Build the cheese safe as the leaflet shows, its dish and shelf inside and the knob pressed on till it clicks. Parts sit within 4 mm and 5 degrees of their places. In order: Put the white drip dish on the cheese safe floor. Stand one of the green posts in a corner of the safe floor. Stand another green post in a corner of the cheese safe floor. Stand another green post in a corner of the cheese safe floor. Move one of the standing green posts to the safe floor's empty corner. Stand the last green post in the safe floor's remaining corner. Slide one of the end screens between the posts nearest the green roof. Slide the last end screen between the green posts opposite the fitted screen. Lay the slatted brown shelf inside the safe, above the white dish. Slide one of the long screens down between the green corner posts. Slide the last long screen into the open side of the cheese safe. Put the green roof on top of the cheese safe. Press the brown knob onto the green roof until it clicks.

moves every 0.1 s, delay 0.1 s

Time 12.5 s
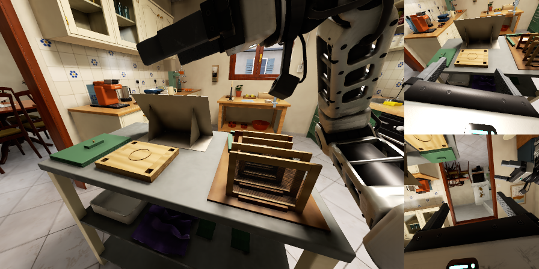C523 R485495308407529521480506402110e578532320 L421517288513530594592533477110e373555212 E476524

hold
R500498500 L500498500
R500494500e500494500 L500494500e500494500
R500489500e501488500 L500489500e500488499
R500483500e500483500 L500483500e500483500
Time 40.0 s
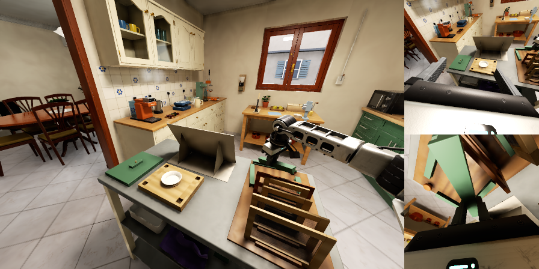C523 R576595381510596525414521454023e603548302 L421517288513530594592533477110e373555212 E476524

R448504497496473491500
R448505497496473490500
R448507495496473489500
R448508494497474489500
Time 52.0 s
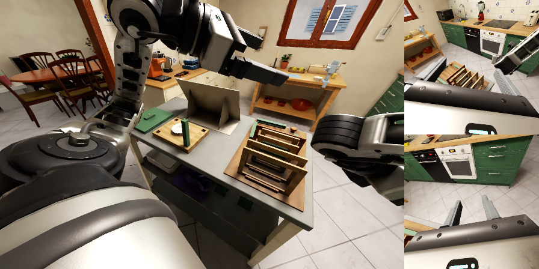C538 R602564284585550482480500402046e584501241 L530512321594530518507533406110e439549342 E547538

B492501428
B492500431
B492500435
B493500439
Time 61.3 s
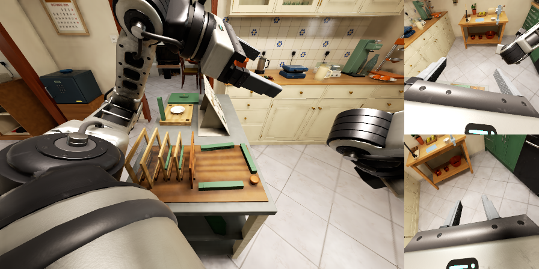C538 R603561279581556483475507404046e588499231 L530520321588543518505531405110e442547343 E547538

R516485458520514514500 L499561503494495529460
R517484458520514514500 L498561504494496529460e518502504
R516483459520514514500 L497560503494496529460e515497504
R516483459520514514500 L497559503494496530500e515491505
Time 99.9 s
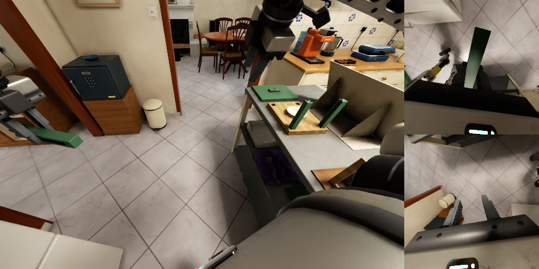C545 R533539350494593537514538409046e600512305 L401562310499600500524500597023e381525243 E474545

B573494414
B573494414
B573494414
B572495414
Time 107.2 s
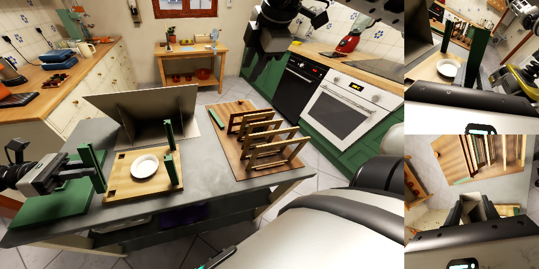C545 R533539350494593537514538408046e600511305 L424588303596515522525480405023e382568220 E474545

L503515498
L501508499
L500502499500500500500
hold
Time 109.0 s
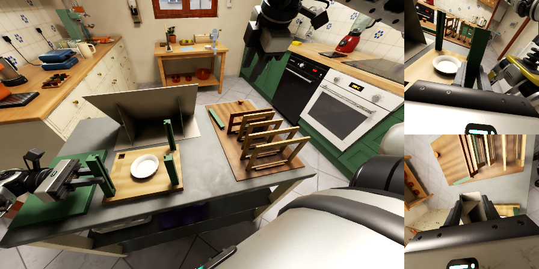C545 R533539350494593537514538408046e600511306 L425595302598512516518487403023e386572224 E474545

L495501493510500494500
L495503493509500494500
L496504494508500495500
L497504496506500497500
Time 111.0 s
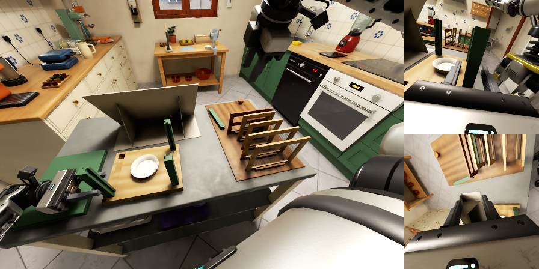C545 R533539350494593537514538408046e600511305 L422600298598499518518500402046e389577223 E474545

L473486496
L465481495
L466477502500500502500
L475476512500500503500
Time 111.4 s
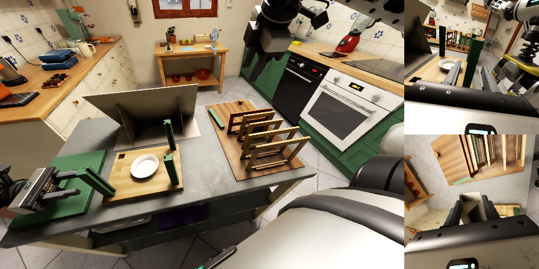C545 R533539350494593537514538408046e600511305 L410593297598500518518500402046e387573224 E474545

L495477524499501507500
L515478533499501510500
L528480536500501513500
L533483534501501515500
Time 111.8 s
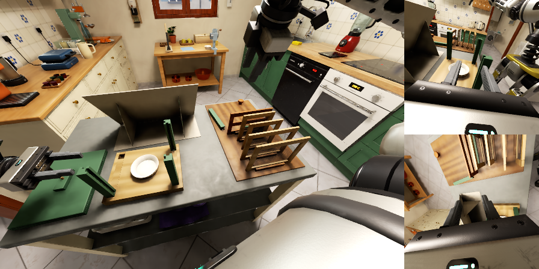C545 R533539350494593537514538408046e600511305 L410583308598511517517502401046e385567232 E474545

L537484532501502516500
L539485530502502518500
L541487527503501520500
L542490524502501522500
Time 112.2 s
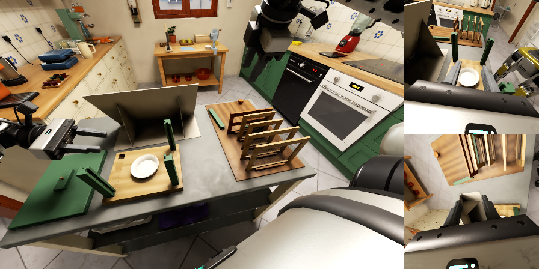C545 R533539350494593537514538408046e600511305 L427577321592536515512508401046e386562241 E474545

L542494521500499525500
L542497519498497527500e505472526
L540499522494495526500
L538499527490493525500
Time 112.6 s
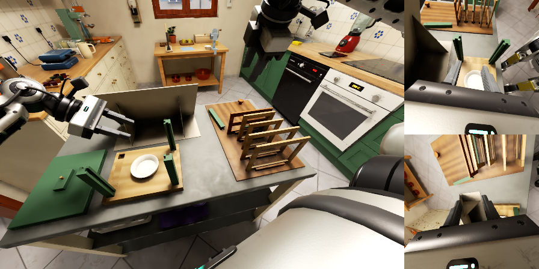C545 R533539350494593537514538408046e600511306 L445574330572568515510511401046e388552251 E474545

L536498531489493524500
L534498531489494523500
L528502526492496519500
L522507519495498514500
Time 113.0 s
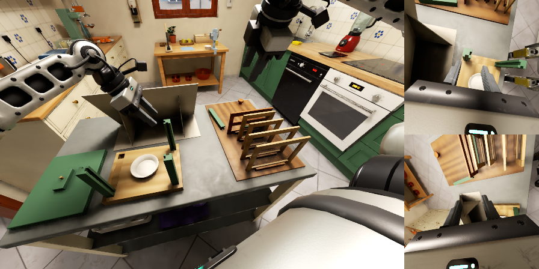C545 R533539350494593537514538408046e600511305 L461573343543590508517501401046e405537271 E474545

L512510511498499508500
L505510504
L501507501
hold
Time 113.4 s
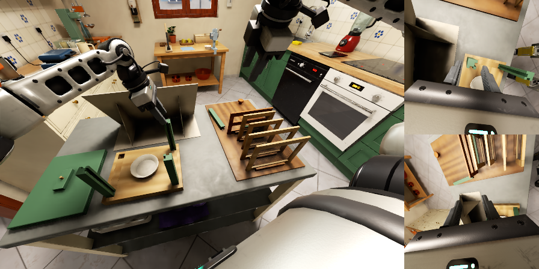C545 R532539350494593537514538408046e600511305 L466577347533594506518500402046e418534278 E474545

hold
hold
L501505500
L502510500
L504517500
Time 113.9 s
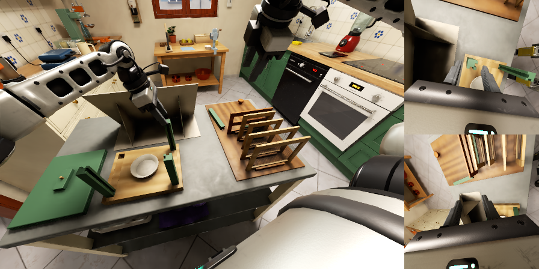C545 R533539350494593537514538408046e600511305 L466578347534594506518500402046e418534278 E474545

L506522500500501500500
L506521500
L504517501
L502509501
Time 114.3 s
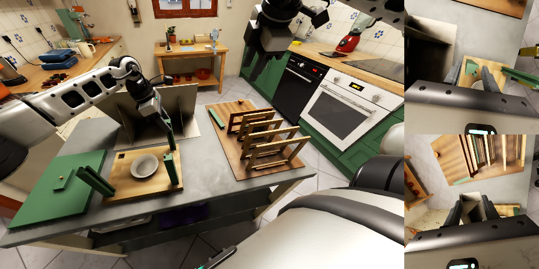C545 R533539350494593537514538408046e600511305 L468587347534594506517500402046e419539278 E474545

L501503500
hold
L500500500500500500460
L500500500500500500460
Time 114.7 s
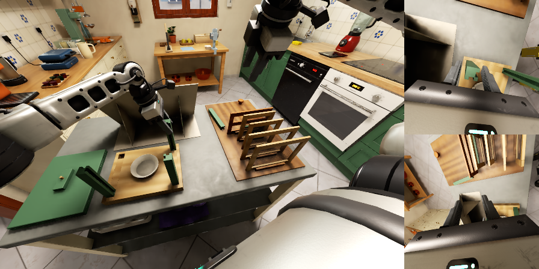C545 R533539350494593537514538408046e600511305 L469589347534594506517500402046e420540278 E474545

L500500500500500500460
L500500500500500500490
L500500500500500500490
L500500500500500500490
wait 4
L500492500
L499485500500499500500
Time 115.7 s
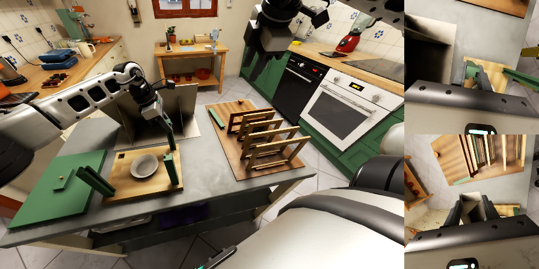C545 R533539350494593537514538408046e600511305 L469589347534594506517500402024e420540278 E474545

L498479500500495500500
L495480500501490500500
L489488501503482501500
L483498501504475501500
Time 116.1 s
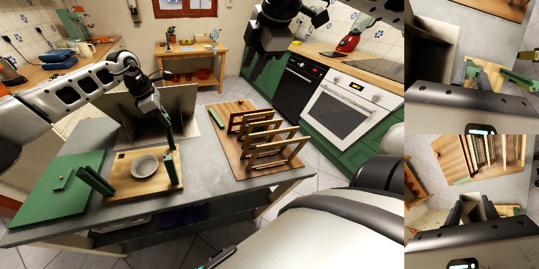C545 R533539350494593537514538408046e600511305 L467581347533594509525501403024e417536278 E474545

L475502500505472501500
L469501498505471501500
L463498496505471500500
L458495494505471500500
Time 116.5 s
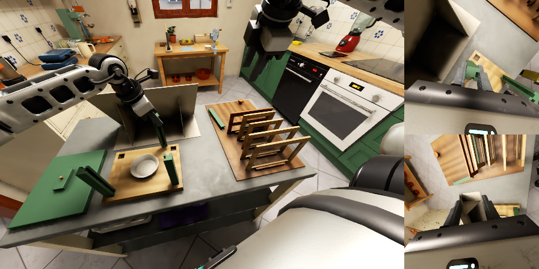C545 R533539350494593537514538408046e600511305 L457581347524593528561508421023e405535271 E474545

L455493492504470501500
L455494490504470501500
L457495488504470500500
L459496486504470500500
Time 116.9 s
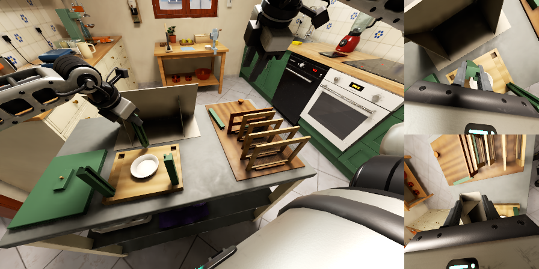C545 R533539350494593537514538408046e600511305 L439579344508591541588513455023e394533262 E474545

L463499484503471500500
L469502484503471500500
L477503486502474501500
L485505489502479501500
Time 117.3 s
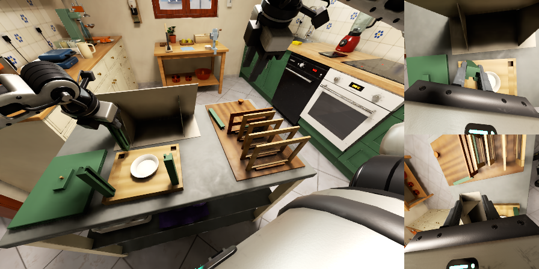C545 R533539350494593537514538408046e600511305 L422578338488588546599514498023e387533254 E474545

L492508494502487500500
L497510498
L500507500
hold
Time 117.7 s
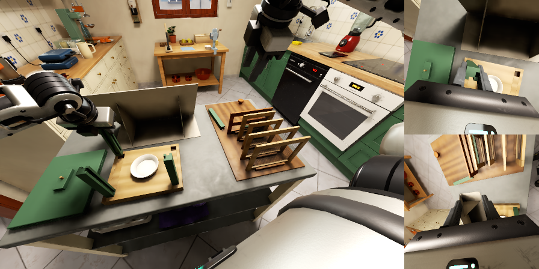C545 R533539350494593537514538408046e600511305 L418581335479587544597514519023e386534253 E474545

hold
hold
L500501500
L500503499500500501500
L500504499
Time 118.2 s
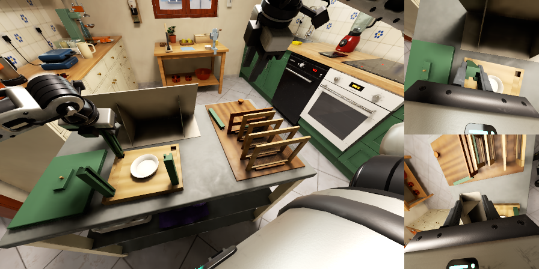C545 R533539350494593537514538408046e600511305 L418582335479587545597514519023e386535253 E474545

L501504499
L501503500
L501502500
L500501500499499499500
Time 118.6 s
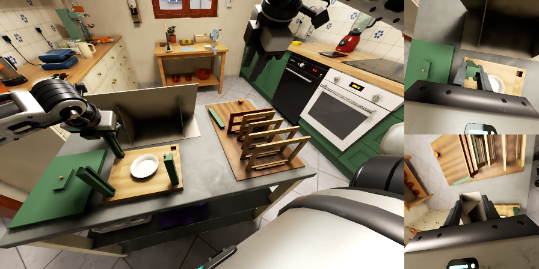C545 R533539350494593537514538408046e600511305 L418584335478587544597515519023e386535253 E474545

L500501500499499498500
L497501502498500496500
L494501504496500494500
L491502506495500492500
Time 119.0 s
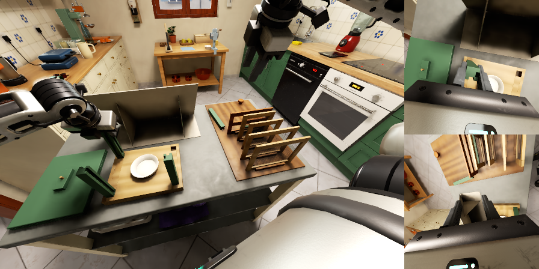C545 R533539350494593537514538408046e600511305 L418584335480588543597513519024e386536253 E474545

L489503507494500491500
L490503506495500492500
L493504505497500495500
L496505503498500497500
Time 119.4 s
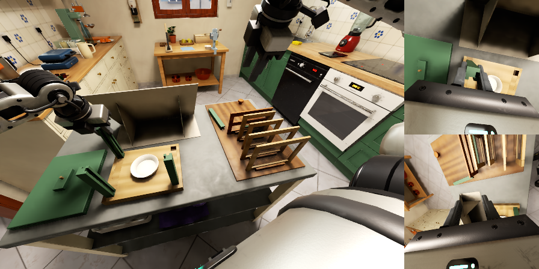C545 R533539350494593537514538408046e600511305 L414585338491593535598502518024e387536253 E474545

L498506501
L500507500
L500507500
hold
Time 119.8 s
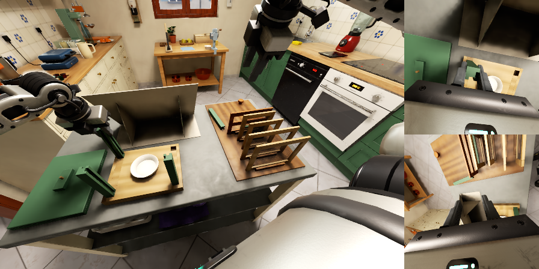C545 R533539350494593537514538408046e600511305 L413588338494594533598500518024e387538254 E474545

hold
hold
L500500500500500500523
hold
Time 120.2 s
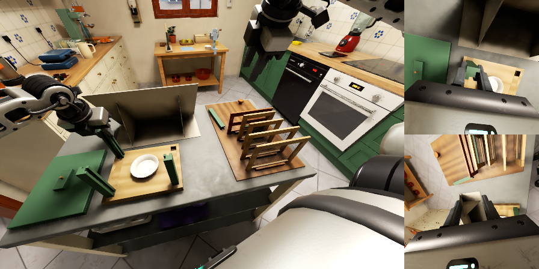C545 R533539350494593537514538408046e600511305 L413589338494594533598500518024e387538254 E474545

hold
hold
hold
hold
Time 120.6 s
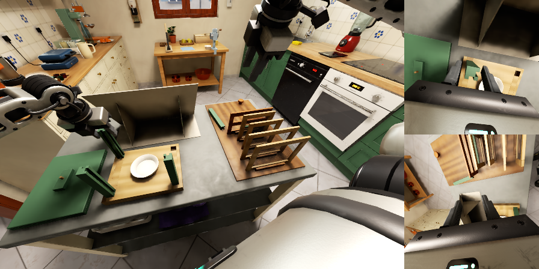C545 R533539350494593537514538408046e600511305 L413589338494594533598500518047e387538254 E474545

hold
hold
hold
hold
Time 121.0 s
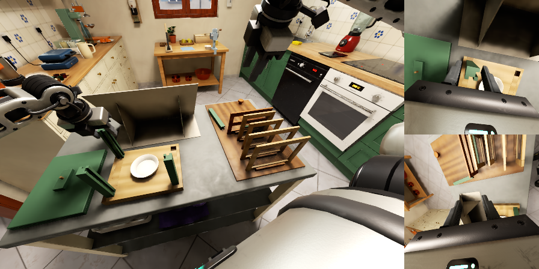C545 R533539350494593537514538408046e600511305 L413589338494594533598500518047e387538254 E474545

R499506504500503501500 L500493497
R498515510499508503500 L501484494
R497527519498514505500 L501471489500500501500
R496537526498519507500 L498463482500501502500
